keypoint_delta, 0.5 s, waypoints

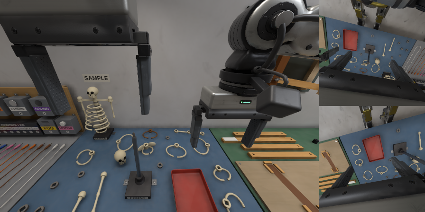R 139 177 180, 0 100 0, -100 0 0, 110. L -80 65 136, 0 100 0, -100 0 0, 110. Base. Head 0 26. Camera 510, 0 44 90, 100 0 0

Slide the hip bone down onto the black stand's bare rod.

R500500499500500501500500501 L500500500 B522503628
